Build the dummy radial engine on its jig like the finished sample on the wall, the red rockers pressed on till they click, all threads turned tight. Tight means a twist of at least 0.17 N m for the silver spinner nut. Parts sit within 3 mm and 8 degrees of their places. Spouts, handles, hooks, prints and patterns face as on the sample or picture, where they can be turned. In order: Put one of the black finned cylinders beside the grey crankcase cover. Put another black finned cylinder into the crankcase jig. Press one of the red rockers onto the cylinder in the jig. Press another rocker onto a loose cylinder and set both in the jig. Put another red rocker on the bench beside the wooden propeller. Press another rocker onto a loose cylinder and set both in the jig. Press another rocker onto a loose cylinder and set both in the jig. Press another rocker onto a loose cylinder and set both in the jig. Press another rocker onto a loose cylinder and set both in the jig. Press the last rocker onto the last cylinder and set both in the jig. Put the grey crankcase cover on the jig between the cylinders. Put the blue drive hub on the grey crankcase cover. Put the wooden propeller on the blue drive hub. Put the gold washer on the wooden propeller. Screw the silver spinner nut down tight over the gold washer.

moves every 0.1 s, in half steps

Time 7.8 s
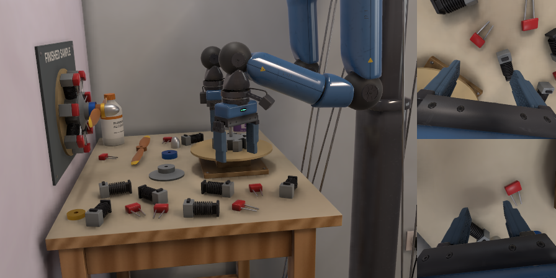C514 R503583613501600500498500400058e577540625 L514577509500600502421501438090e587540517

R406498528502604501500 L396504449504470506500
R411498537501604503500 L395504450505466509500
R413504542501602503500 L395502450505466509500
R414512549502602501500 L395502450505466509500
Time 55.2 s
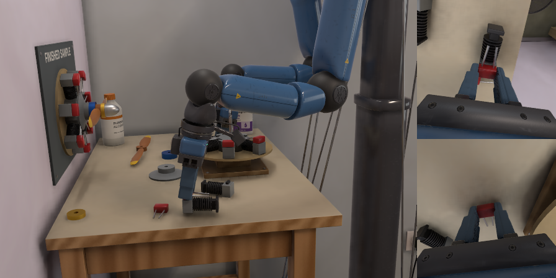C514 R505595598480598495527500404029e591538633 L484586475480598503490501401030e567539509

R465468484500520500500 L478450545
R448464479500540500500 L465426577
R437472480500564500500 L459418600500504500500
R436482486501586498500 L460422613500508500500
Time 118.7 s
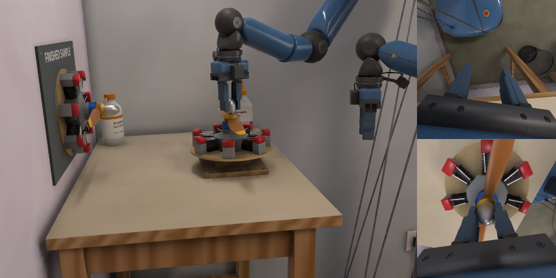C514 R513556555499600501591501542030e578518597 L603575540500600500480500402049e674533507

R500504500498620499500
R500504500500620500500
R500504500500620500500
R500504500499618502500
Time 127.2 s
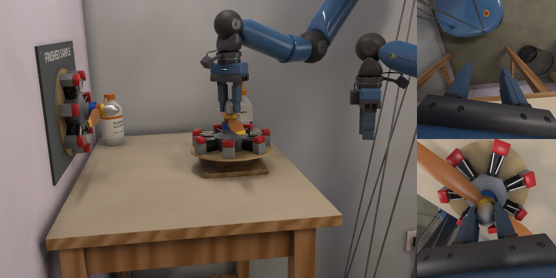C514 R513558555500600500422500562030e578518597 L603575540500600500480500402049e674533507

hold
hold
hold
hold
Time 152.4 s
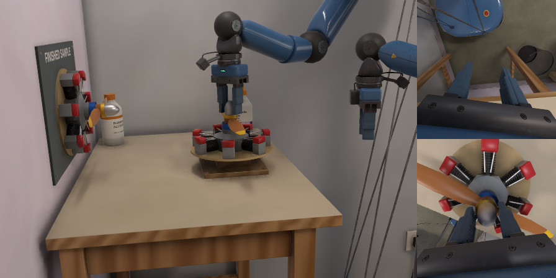C514 R513559555500600500429500570041e578518597 L603575540500600500480500402049e674533507

R500498500500408500500
R500498500500392500500
R499498502500390500500
R499500502500390500500
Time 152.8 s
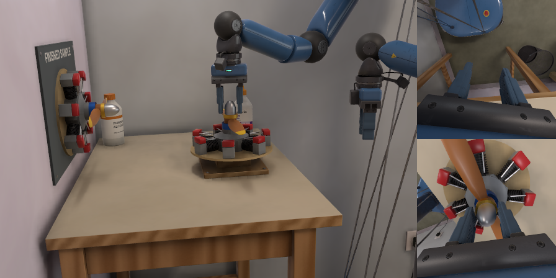C514 R513558555500600500400500502041e578518597 L603575540500600500480500402049e674533507

R499500502500392500500
R500500500500392500500
R500500500500390500500
R500500500500390500500
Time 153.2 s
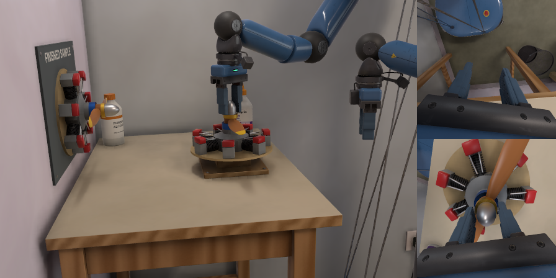C514 R513559555500600500431500427041e578518597 L603575540500600500480500402049e674533507

R500498500500390500500
R500498500500392500500
R500500500500392500500
R500500500500390500500
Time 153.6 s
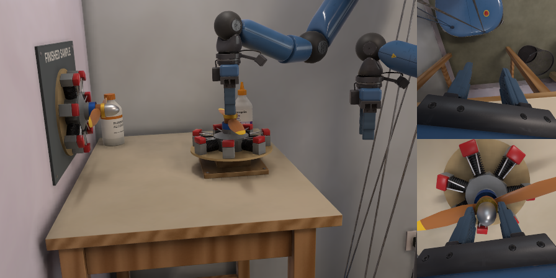C514 R513558555499600500507500400041e578518597 L603575540500600500480500402049e674533507

R500500500500390500500
R500498500500392500500
R500498500500390500500
R501498498502390501500
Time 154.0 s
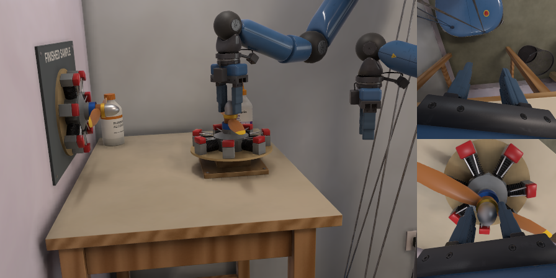C514 R513558555500600499572500430041e578518597 L603575540500600500480500402049e674533507

R501500498502392501500
R500500500500390500500
R502498501500390500500
R502498501500392500500
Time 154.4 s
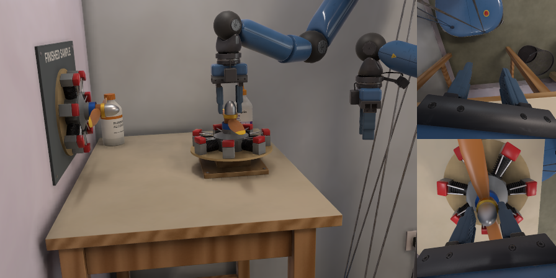C514 R513558555500600500599500517041e578518597 L603575540500600500480500402049e674533507

R500500500500390500500
R500500500500390500500
R500500500500392500500
R500500500500390500500
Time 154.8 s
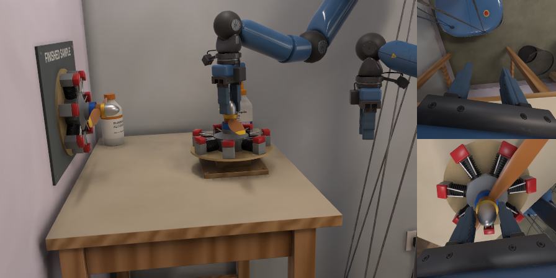C514 R513558555500600500554500584041e578518597 L603575540500600500480500402049e674533507

R500498500500398500460
R500498500500438500500
R502500501500478500500
R502500501
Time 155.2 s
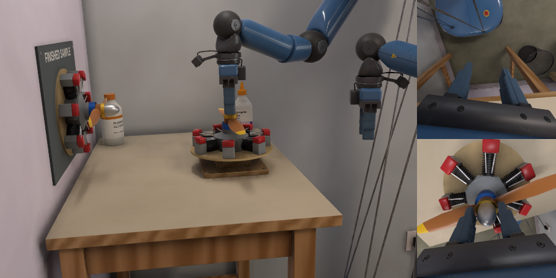C514 R513558555500600500508500600041e578518597 L603575540500600500480500402049e674533507

hold
hold
hold
hold
R500498500499550502500
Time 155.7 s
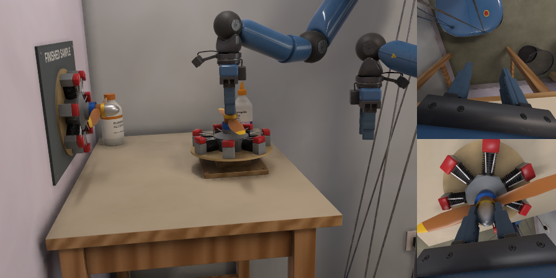C514 R513558555500600500512500599031e578518597 L603575540500600500480500402049e674533507

R500498500499600502500
R500500500500618500500
R500500500498618499500
R500500500498622499500
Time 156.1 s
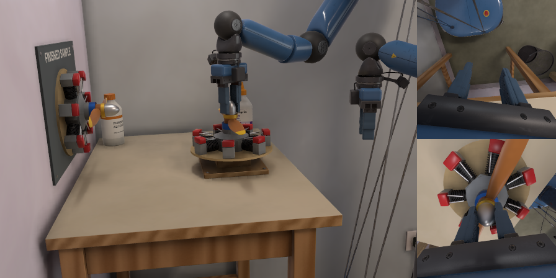C514 R513558555500600499583501556031e578518597 L603575540500600500480500402049e674533507

R500500500500620500500
R500500500500622500500
R500500500500622500500
R500500500498622499500
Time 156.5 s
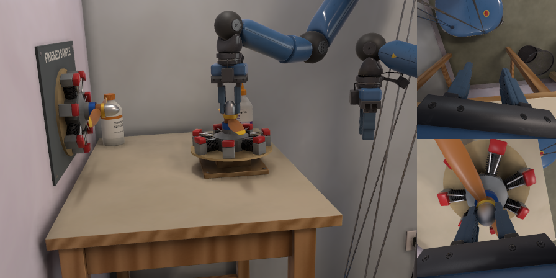C514 R513558555500600500595500470031e578518597 L603575540500600500480500402049e674533507

R500500500498622499500
R500500500500618500500
R500500500500622500500
R500500500500620500500
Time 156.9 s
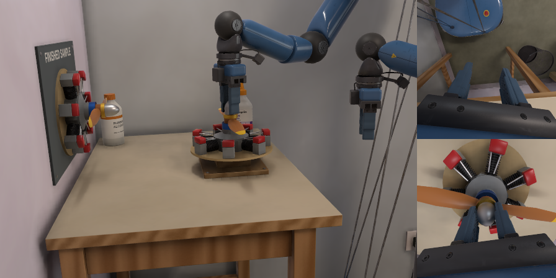C514 R513558555499600500538500407031e578518597 L603575540500600500480500402049e674533507

R500500500500622500500
R500500500498620499500
R500498500498620499500
R500498500500622500500
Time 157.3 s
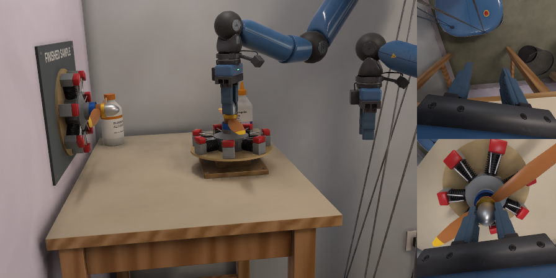C514 R513558555500600500451500413031e578518597 L603575540500600500480500402049e674533507

R500500500500620500500
R501500498499622502500
R501500498499620502500
R500500500500622500500
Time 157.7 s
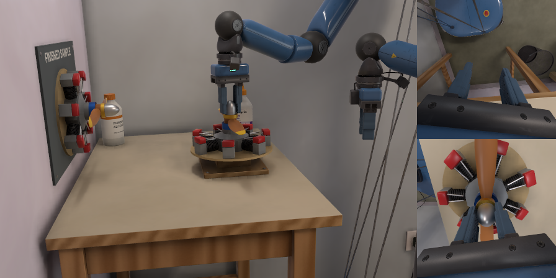C514 R513558555499600501401499483031e578518597 L603575540500600500480500402049e674533507

R499500502498620499500
R499500502499606502500
R500500500500592500500
R500498500500574500500
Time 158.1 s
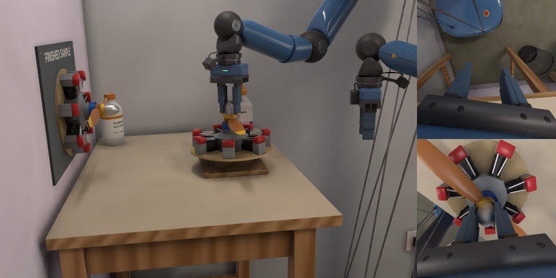C514 R513558555500600500415500552031e578518597 L603575540500600500480500402049e674533507

R500498500500562500500
R500500500499538502500
hold
R500500500500504500500
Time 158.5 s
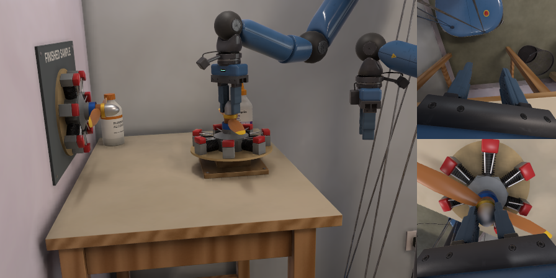C514 R513558555500600500428500570030e578518597 L603575540500600500480500402049e674533507

hold
hold
R500500500500502500512
hold
hold
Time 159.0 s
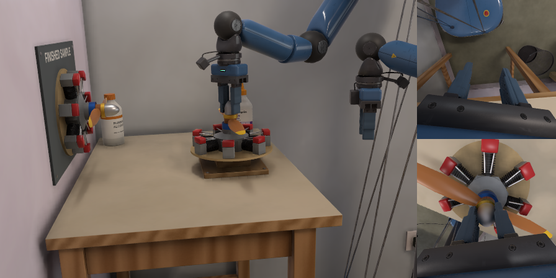C514 R513558555500600500429500570030e578518597 L603575540500600500480500402049e674533507

hold
hold
hold
R502498501500456500500
R502498501500412500500
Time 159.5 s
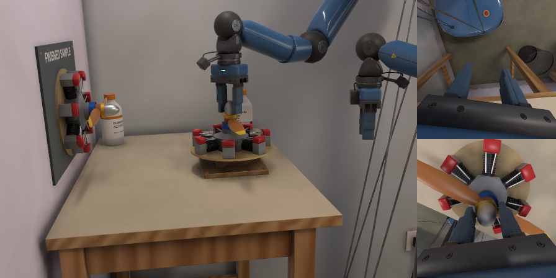C514 R513558555500600500420500560042e578518597 L603575540500600500480500402049e674533507

R500500500500398500500
R500500500500404500460
R500498500500440500460
R502498501500480500460
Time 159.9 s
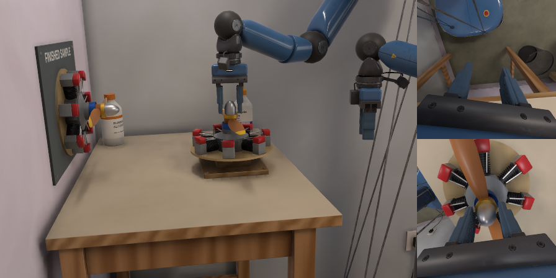C514 R513558555500600500400500500042e578518597 L603575540500600500480500402049e674533507

hold
R500500500500500500469
hold
hold
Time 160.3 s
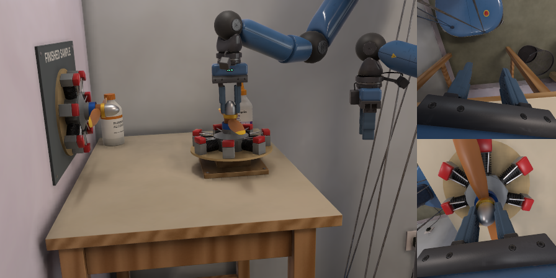C514 R513558555500600500400500499030e578518597 L603575540500600500480500402049e674533507

hold
R500500500500534500500
R500500500500568500500
R502500501500582500500
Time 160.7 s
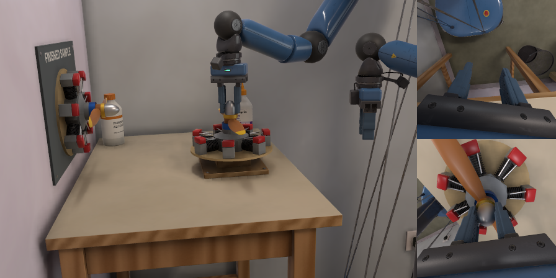C514 R513558555500600500405500530030e578518597 L603575540500600500480500402049e674533507

R502500501500576500500
R502500501500566500500
R502500501500558500500
R500500500500536500500
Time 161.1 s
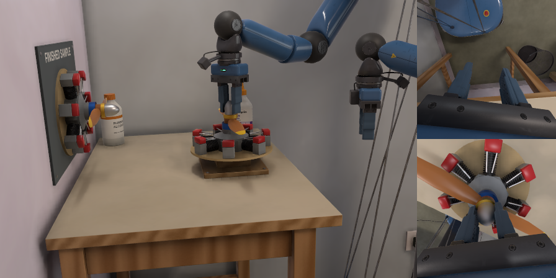C514 R513558555500600500425500566031e578518597 L603575540500600500480500402049e674533507

hold
hold
R500500500500502500512
hold
hold
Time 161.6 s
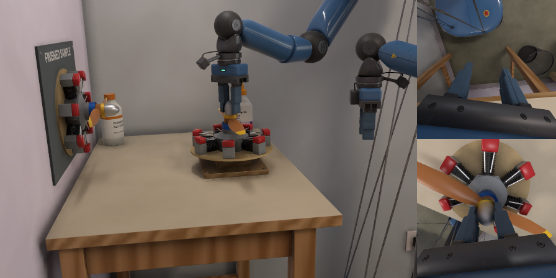C514 R513558555500600500428500570036e578518597 L603575540500600500480500402049e674533507

hold
hold
hold
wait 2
R500490500500500500518
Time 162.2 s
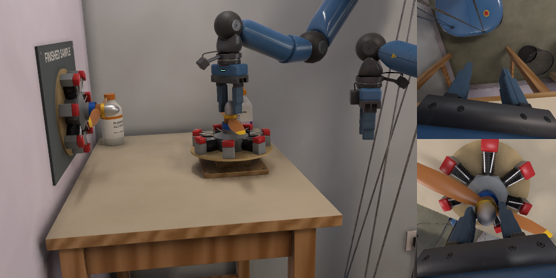C514 R513558555500600500429500570042e578518597 L603575540500600500480500402049e674533507

R500478500499500502500
R500458504496500509500
R501446516491498516500
R507454552487494523500
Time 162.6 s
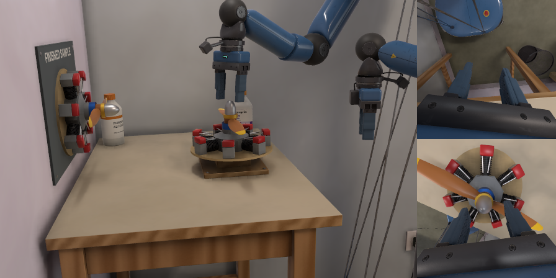C514 R513549557491599495428497569060e580520599 L603575540500600500480500402049e674533507

R516470591486492531500
R521486617489490534500
R523494623494490532500
R518498590498492523500
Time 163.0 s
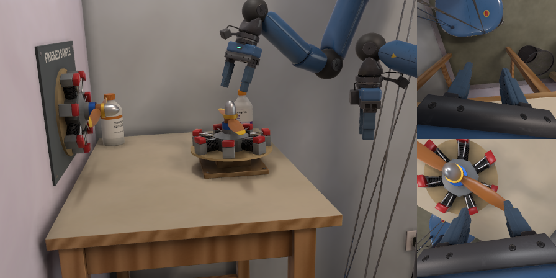C514 R517546579470595487426486565060e595533615 L603575540500600500480500402049e674533507

R509500548501496512500
R501502518502498505500
hold
hold
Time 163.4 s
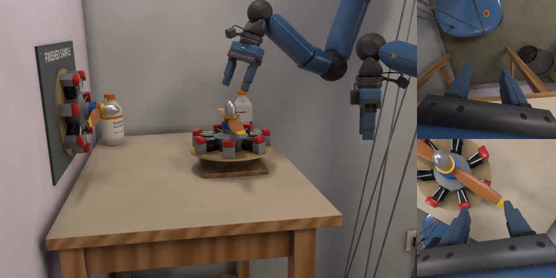C514 R518546585465593486425481563060e600535618 L603575540500600500480500402049e674533507

hold
hold
hold
R502500501
